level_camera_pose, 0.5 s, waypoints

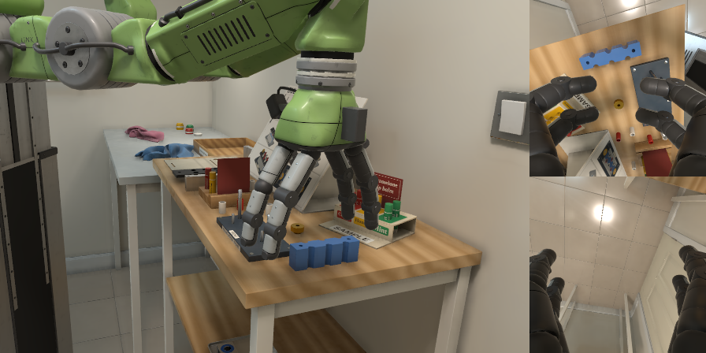R 62 177 450, 0 100 0, 80 0 60, 126, tips 18 -74 147, 18 74 147, -18 74 147, -18 -74 147. L 101 178 713, 0 100 0, -99 0 -11, 40, tips 18 28 130, 18 -28 131, -18 -28 131, -18 28 130. Base. Camera 346, 1 26 96, 100 -4 0
R515544362500600500580500560126t500500500i500500500m500500500r500500500 L525544428500600500401500489040t500500500i500500500m500500500r500500500 B500500500

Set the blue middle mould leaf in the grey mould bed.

L525544428500600500401500489041 B520516491
